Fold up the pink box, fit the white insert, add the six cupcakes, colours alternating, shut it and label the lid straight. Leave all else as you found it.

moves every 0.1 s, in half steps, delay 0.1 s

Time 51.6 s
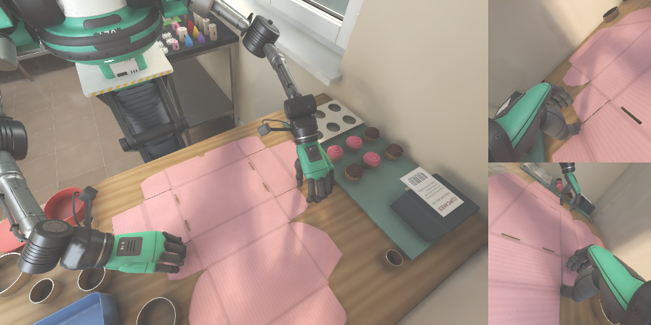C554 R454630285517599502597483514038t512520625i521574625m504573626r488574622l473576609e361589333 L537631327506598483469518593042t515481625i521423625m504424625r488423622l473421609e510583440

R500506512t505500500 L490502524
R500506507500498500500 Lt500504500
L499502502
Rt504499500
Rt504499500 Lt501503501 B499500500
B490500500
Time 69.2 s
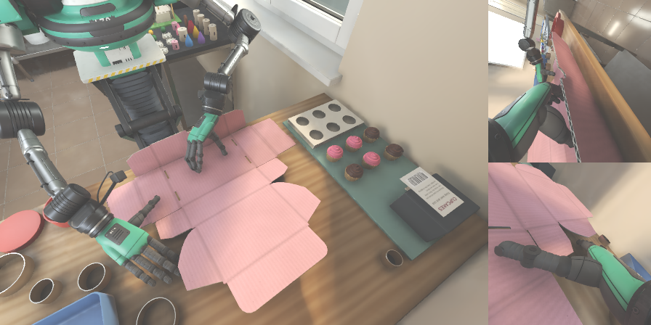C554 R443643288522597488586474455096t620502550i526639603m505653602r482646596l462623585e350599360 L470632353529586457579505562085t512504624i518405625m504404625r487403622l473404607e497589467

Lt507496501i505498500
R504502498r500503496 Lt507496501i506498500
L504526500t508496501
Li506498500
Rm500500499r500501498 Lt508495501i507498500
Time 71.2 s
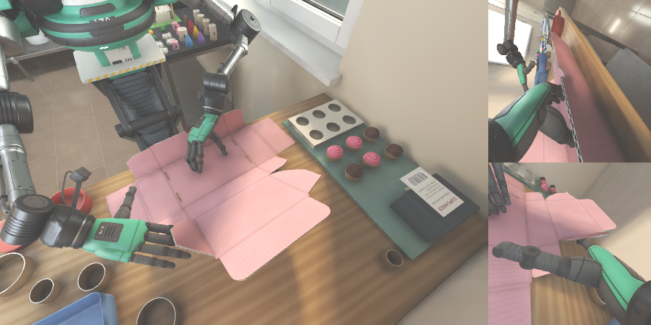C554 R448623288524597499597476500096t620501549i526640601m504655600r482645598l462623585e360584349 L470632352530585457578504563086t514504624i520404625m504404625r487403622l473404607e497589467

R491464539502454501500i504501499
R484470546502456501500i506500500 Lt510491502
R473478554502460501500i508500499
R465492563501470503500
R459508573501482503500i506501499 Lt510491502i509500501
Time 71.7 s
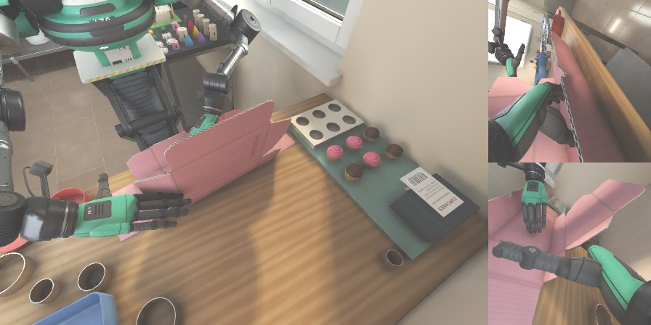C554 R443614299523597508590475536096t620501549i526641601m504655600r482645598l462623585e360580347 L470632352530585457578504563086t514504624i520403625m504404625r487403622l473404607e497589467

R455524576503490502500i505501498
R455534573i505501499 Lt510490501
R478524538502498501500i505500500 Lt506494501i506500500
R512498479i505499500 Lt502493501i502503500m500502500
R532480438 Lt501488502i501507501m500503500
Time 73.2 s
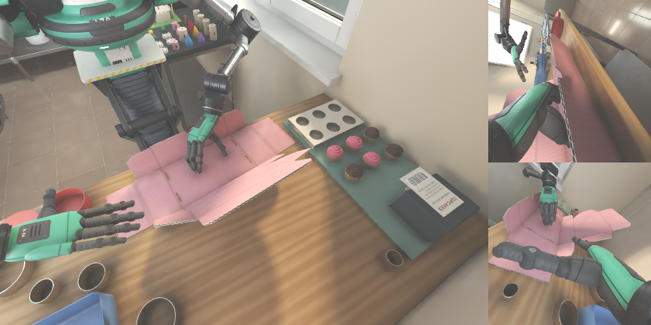C554 R420614288522597509589476538096t620501549i542637602m504655600r482645598l462623585e351577344 L470632353529585457578505562084t509503624i516404625m503405625r487403622l473404607e497589468

hold
hold
R503502495
Rt497502513i489502500m500497504r501494506l502497504 Li505500500
Rt492509525i486489511m500489512r503487512l504497504 Lt506498501
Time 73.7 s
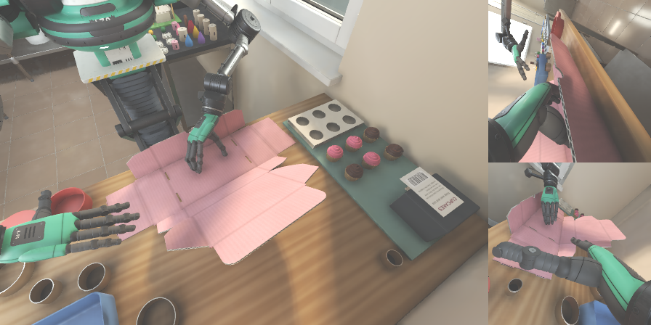C554 R419614288522597509589476538096t620501549i543634605m504655600r482645598l462623585e350577343 L470632353529585456578505562084t509503623i516404625m503405625r487403622l473404607e497589468

Rt490514525i487488511m499486514r503486512l505497504
Rt488513523i490486510m499486513r502485511l501497504
Rt485502521i494485508m499485511r500485509l498488510
Rt481492522i496484507m499484510r500484508l498488510
Rt479488520i498484506m499483509r500484507l501488509
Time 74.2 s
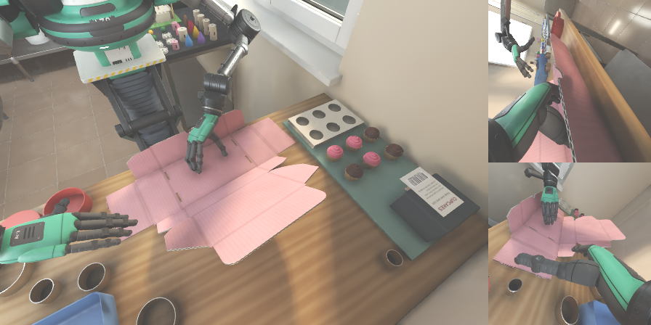C554 R419614288522597509589476538096t604513585i524617619m503636619r486623615l465616593e351577343 L470632353529585457578505562084t509504623i516404625m503405625r487403622l473404607e497589468

Rt476489519i499483505m500483508r501483506l503488507
Rt474493517i499483504m500482507r501483504l504487507
Rt475496513i499485502m501482505r501483503l504487506
Rt478498509i499490501m500487503r501484502l504487504
Rt480505507i500493500m500491501r501487500l503490503
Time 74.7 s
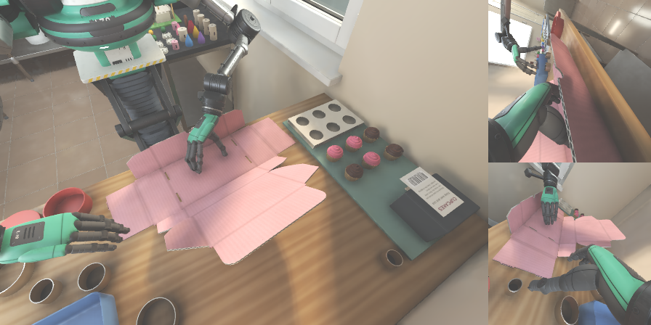C554 R419614288522597509589476538084t566499616i521590627m503607632r487596624l468594607e351577343 L470632353529585457578505562084t509504623i516404625m503405625r487403622l473404607e497589468

Rt479513505i500495499m500493500r500491499l502493501
Rt480516504i500496499m500494500r500494498l502494500
Rt481511502i500496499m500494499r500495498
R503504495t481506501i500495499m500495499r500496498l501497500
Rt482503500m500495499
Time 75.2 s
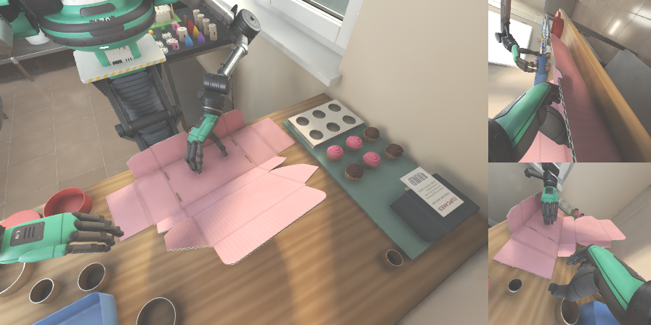C554 R419614288522597509589476538059t533514624i521580626m503594633r487580623l472581609e351577343 L470632353529585457578505562084t509504623i516404625m503405625r487403622l473404607e497589468

Rm500495499
Rm500495499
Rm500495498
Rm501496498
R514504499502512504500m501493496 L506524501i502500501
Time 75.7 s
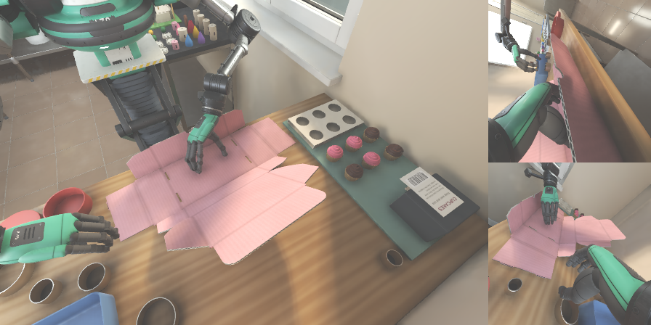C554 R419614288522597509589476538049t515517624i521576626m503586630r487577622l472579609e351577343 L470632353529585457578505562084t509504623i516404625m503405625r487403622l473404607e497589468

R535504504509532508500m500493496 L508508502508500502500t506499501i502499501m501499500
R549504508515548514500m500495497 L515496502514496511500t506500501m501498500r500499500l500498499
R553502508515552514500 L527492502523488520500t506502500
R551500512515552514500 L536490502529482526500t506503500i504500500m500499500
R550502513515554514500 L539488504529480529500i503500500
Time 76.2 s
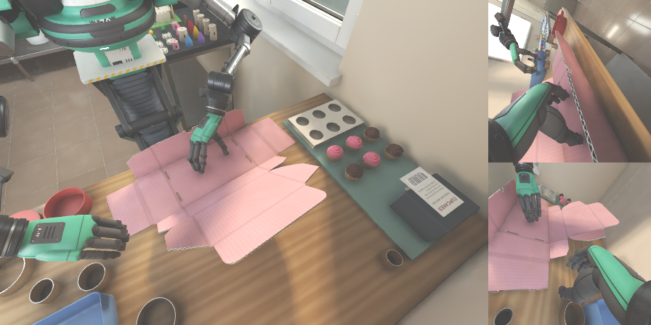C554 R427615289517598513598482508045t515517624i521576626m504577626r487577622l472579609e350582346 L472632353525591466576504565084t512502624i518403626m504403625r487403622l473404606e498587466

R548502512515554514500 L537488503528480531500
R549502511515554514500e510504503 L537490503529480529500t499500500
R548502510515552514500 L533494503525482524500
R545504510515552514500 L524504503519486518500
R534520513512542512500 L515514502512492512500
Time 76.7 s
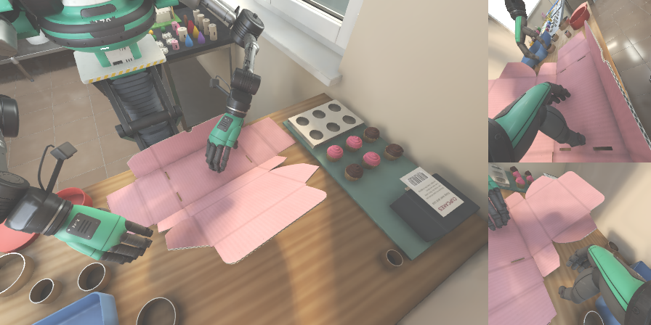C554 R440616292512597520592497461045t515517624i521576626m504577625r487577622l472579609e353584347 L482630355504600493562503578086t515504624i521403626m504403625r487403622l473404606e499585459

R521542515 L506524501504496505500
R510550515502506501500 L502524501
R502542513
R494518518498500499500
R484488528496500500500
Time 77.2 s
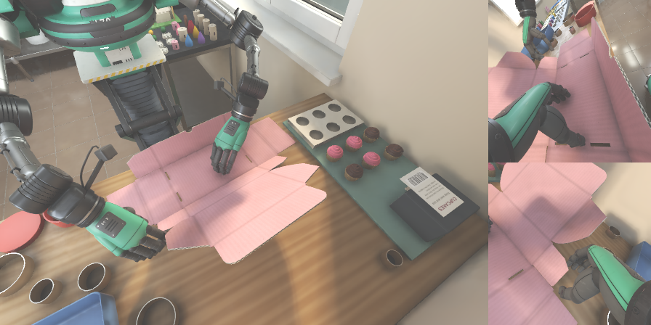C554 R445624296511596524583504444045t515517624i521576626m504577625r487577622l472579609e356587350 L483632355499600498558502581087t514505624i521403626m504404625r487403622l473404606e498586458

R477468540493500500500 Lt501498501m500498501
R480462551492500502500
R493468559490498501500 Lt500497501
R511474560487498502500
R528482558484500504500 Lm499497501
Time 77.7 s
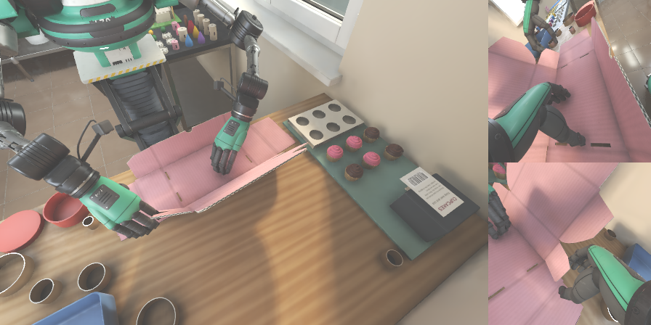C554 R441618307511598517583501444045t515517624i521577626m504577625r487577622l472579609e345592353 L483632355499600498558502581087t515505624i521403626m504404625r487403622l473404606e498586458

R547490553478500506500i500499499 Lt501497500
R561502545477500507500
R568514535482500508500 Lt501497500
R568524526490500506500i500501500 Lm500497501
R568532519 Lt501496501
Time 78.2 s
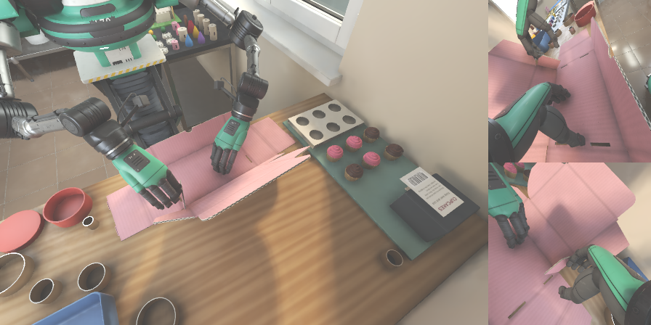C554 R452617319505600499583495444044t515517624i521575625m504577625r487577622l472579609e352594355 L483632355499600498559502581086t515504624i521403626m504403625r487403622l473403606e498586458

R535516507i501502501
R477480491
R435446476504500498500 Lm499497501
R423430466513498494500i500501500
R426440484516494489500
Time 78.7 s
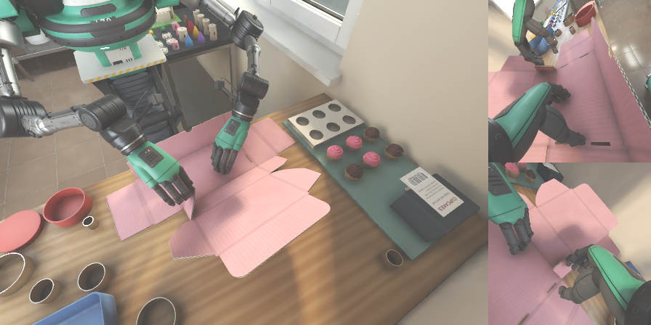C554 R454615320505600498583495444045t515517624i521577626m504577625r487577622l472579609e354594355 L483632355499600498559502581086t515504624i521403626m504403625r487403622l473403606e498586458

R427466522510486483500i499500500
R424494558503478476500i500499500e383524529
R420508581498474471500 Lm499496500
R418514588498472468500 Lt501496501
R420518588498472468500
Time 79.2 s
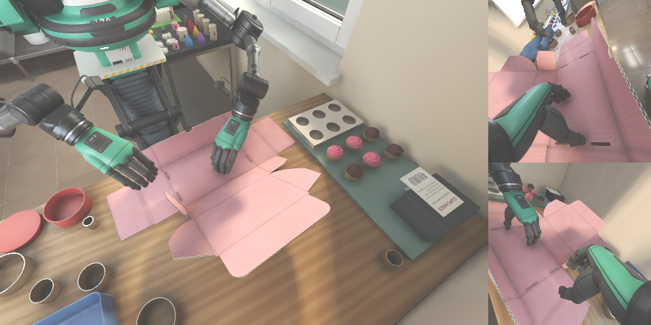C554 R435607328522597505588482455045t515517624i521576625m504577625r487577622l472579609e328597359 L483632355499600498559503581086t515504624i521403626m504403626r487403622l473403606e498586458

R434516573497476473500 Lm499496500
R452516553498482480500
R474524529499486486500
R491540507501490491500 L500518500
R503552490500494496500
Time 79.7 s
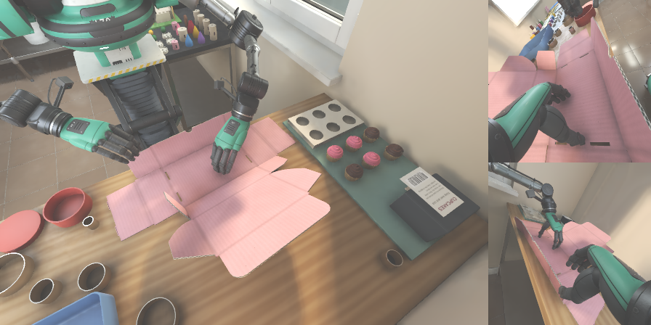C554 R421611345542590508588461473045t515517624i521576625m504577625r487577622l472579609e301593373 L483632355499600498559502581086t515504625i521403626m504403625r487403622l473403606e498586458

R513560482
R520552474501498503500
R529534463500498507500 Lt501496500
R541514454499494513500
R555498454499490521500
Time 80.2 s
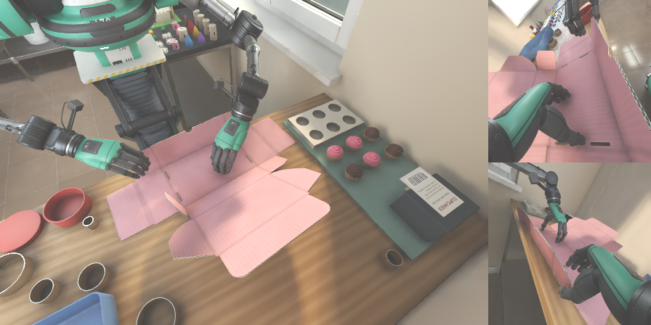C554 R424624340542590509589461476045t515517624i521576625m504577625r487577622l472579609e306597372 L483632355499600498559502581086t515504624i521403626m504403625r487403622l473403606e498586458

R568490463496486526500 Lm499496501
R576490477494484529500
R576492496492482530500t500502500
R571492514489480526500t500503500 Lt501495501
R559494530488474516500
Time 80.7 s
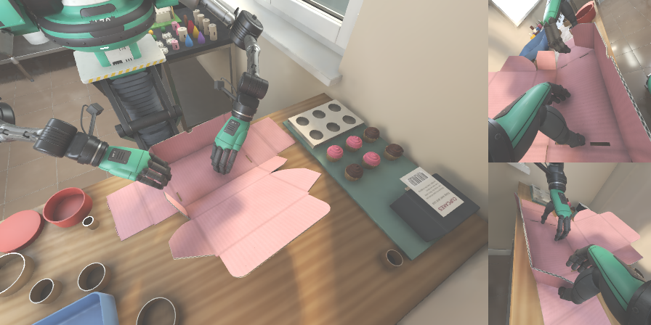C554 R440623333519598510598482489046t515515624i521576625m504577625r487577622l472579609e331597358 L483632355499600498559502581086t515504624i521403626m504403625r487403622l473403606e498586458

R547498539489468507500
R535502546490466501500t501503500
R526504550490464497500
R519510555492464498500t502502500 Lt501495502
R510516562497464498500
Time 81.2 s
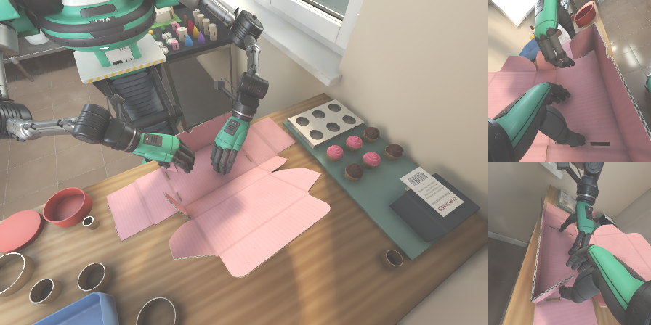C554 R451622343510599504598490518044t514518624i521576625m504577625r487577622l472579609e345595355 L483632355499600498559502581086t515504624i521403626m504403625r487403622l473403606e498586458

R506514550500472500500t502500500
R502508524
R502502504t502500500 Li500502500m500499500
Lt500491501i500505501m500503500
Lt500484501i500508501m500505500
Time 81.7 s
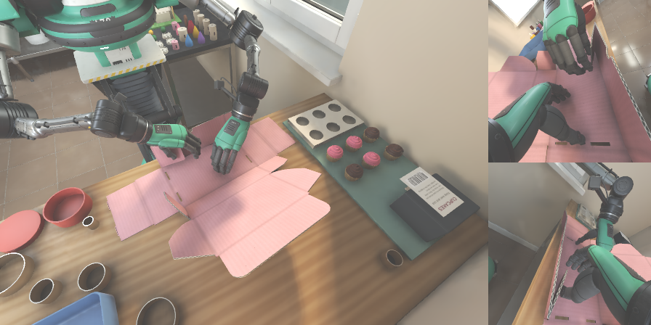C554 R453624353509599504592490537044t515518625i521576625m504577625r487577622l472579609e347596356 L483632355499600498559502581085t515503625i521404626m504403625r487403622l473403606e498586458

hold
Rt501500500 Lt500486501m500504500
R502500501 Lt500489501i500502500r500506500l500504502
Lt500493501i500501500m500501500
R500500500 Lt500495501i500499500
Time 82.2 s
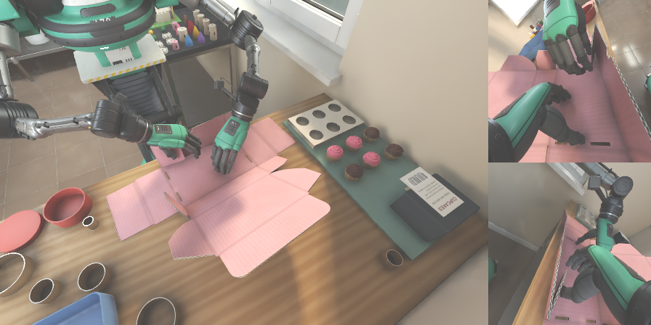C554 R453624353509599504592490537044t515518625i521576625m504577625r487577622l472579609e347596356 L483632355499600498558502581081t515503625i521407626m504405625r487404622l473404607e498586457

Rt501500499 Lt500497501m500499501
Rt501499499 Lt500498501i500498500
R500498496 Lt500498500i500497500m500498501r500494500l499494497
R497490473502514501500t501499500 Lt500498500
R493482449504528500500 Lt500496500
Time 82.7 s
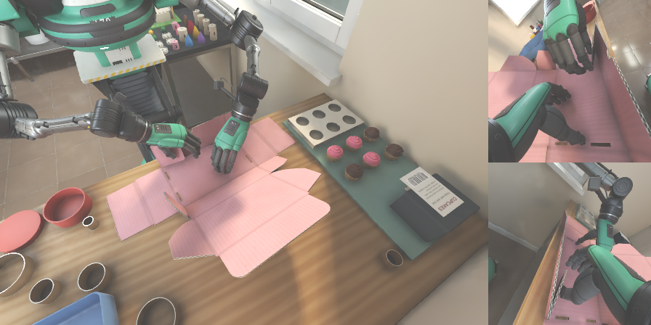C554 R452624353509599504593490536044t515517624i521576625m504577625r487577622l472579609e347596356 L483632355499600498558502581083t515504625i521405626m504406625r487405622l473406607e498586457

R488476437506536501500 Lt500497500
R485474438506538501500t501500501 Lm500497500
R480468444506536501500t500500501 Lt500498500
R476460454507534500500 Li500499499
R478442466506526501500t499501500
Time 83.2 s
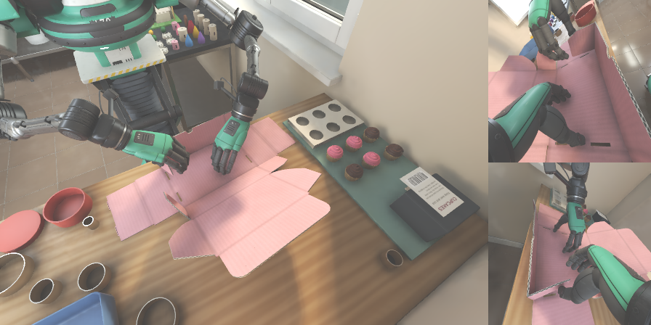C554 R448616338510599506599489505045t516517625i521576625m504577625r487577622l472579609e342594354 L483632355499600498558502581084t515504624i521404626m504406625r487403622l473405607e498586458

R484430479504516500500
R493448489502508501500 Lt500498501
hold
hold
Lt500499500
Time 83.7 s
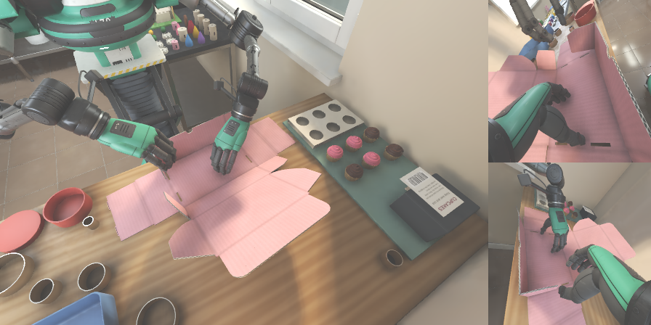C554 R445605335511599508599490493044t515517624i521576625m504577625r487577622l472579609e340590351 L483632355500600498558502581084t515504625i521404625m504406625r487403622l473405607e498586457

R505502496
R517508491499492502500 L501512503
R530518488496486502500 L502504504t500500501i500499500m500496501r500499500
R542536495495480504500 L502498504t500501500i500498500
R549552508492478505500 L503494502m500496500l499496498
R553560520492476505500 L503488502
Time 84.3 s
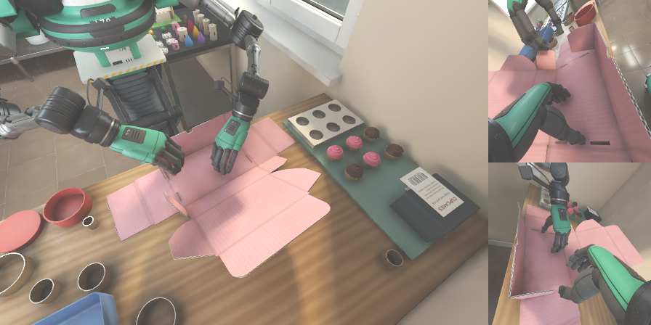C554 R450609333508599507600491503044t515517624i521576625m504577625r487577622l472579609e346590351 L484632356499600499558502581086t515504625i521402625m504403625r487402622l473405607e499586458

R553562524491476504500 L505482503
R544562519492478505500 L512478507
R533558515494482503500 L520478509m500501500
R518546508497488501500 L523478511
R505536503498496499500 L525478512
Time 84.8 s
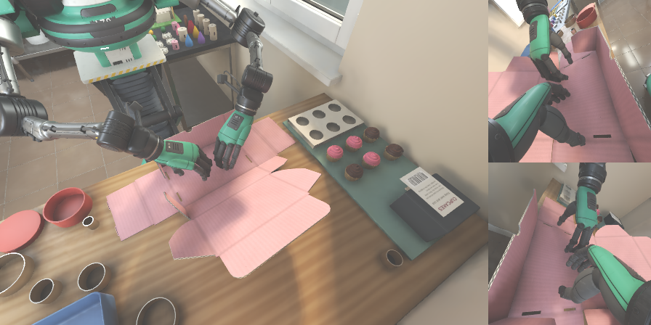C554 R462625337503600502597497523044t515517624i521576625m504577625r487577622l472579609e359590354 L486627357499600498559502581088t515505624i521401625m504401625r487402622l473405607e500584459

R499532502 L525476512
R497532501 L523478511
R500520500 L516486509
hold
R498520499
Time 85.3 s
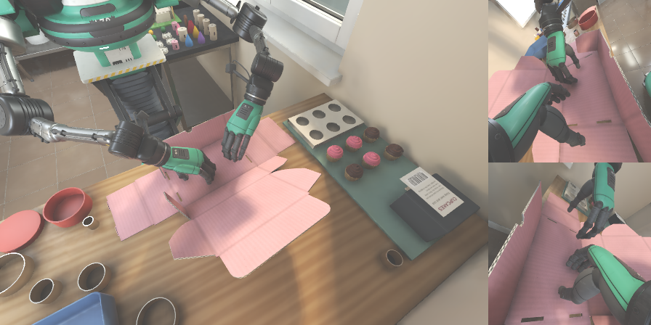C554 R463631338503600500597497525045t515517624i521576625m504577625r487577622l472579609e360592355 L492622360499600498559502581088t515505624i521401625m504402625r487402622l473405607e502581461

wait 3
Rt500502501
L502502497
hold
hold
Rt500502500 L502500497
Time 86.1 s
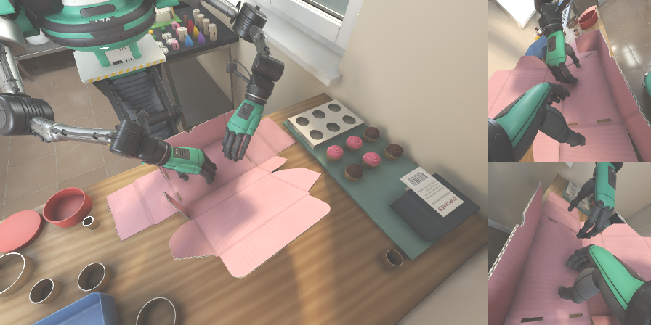C554 R463631338502600500597498525045t515517625i521576625m504577625r487577622l472579609e361591355 L492622360499600498559502581088t515505624i521401625m504402625r487402622l473405607e502581461

hold
Le495506497
L501502498e484524495
Le473540491
Rt500503500 Le469548486
Le465546484
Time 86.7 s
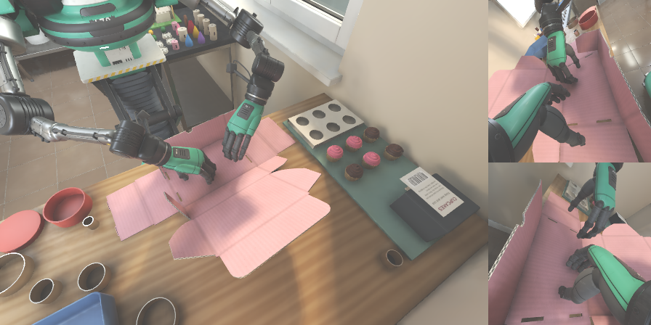C554 R463631338502600500597498525045t515517624i521576625m504577625r487577622l472579609e361591355 L492622360499600498559502581088t515505624i521401625m504402625r487402622l473405607e499586460

Le465542481
L501502498502500501500
hold
hold
L508500498500496500500i500502500m500501500l500499500
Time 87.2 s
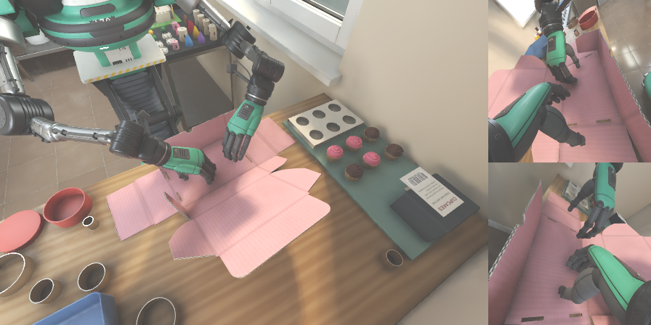C554 R463631338502600500597498525045t515517624i521576625m504577625r487577622l472579609e361591355 L492622360499600499559502581088t515505624i521401625m504402625r487402622l473405607e492594457

R498522499 L536494491504480505500t500494500i500507500m500507500r500505500l500507502
R498524499 L565488485507462511500t500488500i500512500m500512500r500510500l500512502
L579484479508452514500t500489500i500513500m500513500r500511500l500509502
L580486478508450514500t500489500i500513500m500512500r500511500l500506500
L580484478508450514500t500489500i500506500m500510500r500511500l500505500
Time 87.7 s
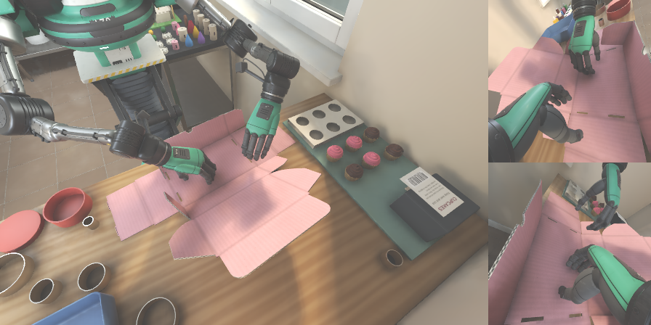C554 R463631338502600500597498525045t515517624i521576625m504577625r487577622l472579609e361591355 L505619357491600502534501594063t515493625i521416625m504415625r487413622l473415609e494592455

L579486479508452514500t500491500i500505500m500505500r500505500l500505500
Rt500504501 L578488481506454513500t500497500i500504500m500503500r500505500
L573494483507456511500t500502500i500500501m499500500
L562506485507458511500t500493499i500504500m500503500
Rt500504500 L545522487508464510500t500498500i500501500m500501500
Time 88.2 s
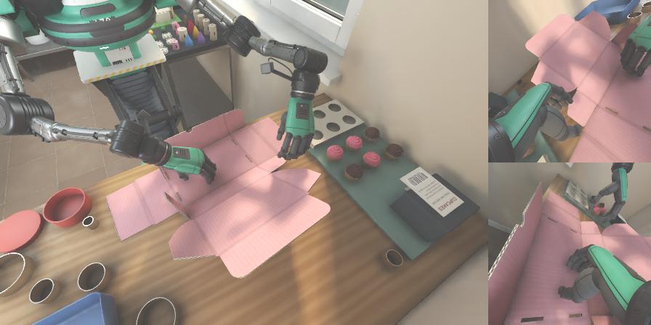C554 R463631338502600500597498525045t515517625i521576625m504577625r487577622l472579609e361591355 L524616352477597502493496600048t515485625i521422626m504423625r487422622l473421609e496586448

L518542492506478506500t500493499i500505499m500502500
L497554494t500502500i500499500m500499500
L488550497t500502500i500499500
L487534502m500499500
L479504516501502498500
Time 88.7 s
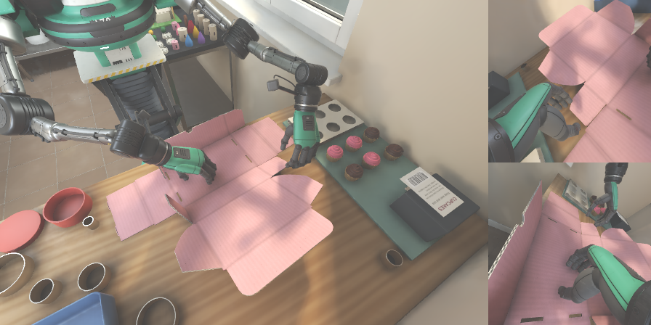C554 R463631338502600500597498525046t515516625i521576625m504577625r487577622l472579609e361591355 L527625351474597501479493597045t515482624i519420625m504423625r487423622l473421609e495588446

L471476529500502496500i502506500
Rt499507499 L461462535500504493500i502508500
Rt499508499 L450462533500504493500i502509500
Rt499509499 L441472521499504490500i503509499
Rt499507500i500498500m500499500 L443476506496502486500i501501500
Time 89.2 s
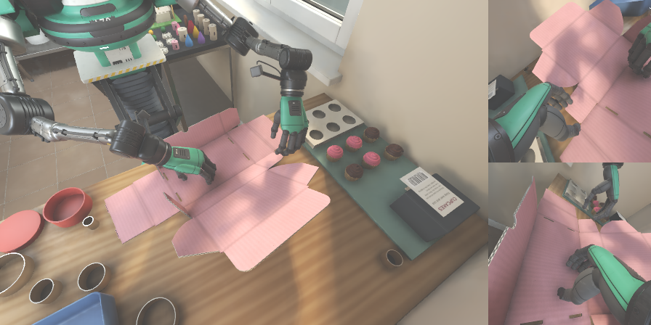C554 R463631338502600500597498524048t516514624i521576625m504577625r487577622l472579609e361591355 L518618359480598499478496598043t515483624i520425625m504423625r487423622l473421609e495591457

Rt500511499i500495499m500497499 L439486490496502484500i500498500
Rt500516498i499493499m500496499 L440494476494502478500
Rt500515498 L442506461495502476500i500498500
Rt499503500i500505501m500502501 L445518451498500480500i500499500
L453530447500500488500
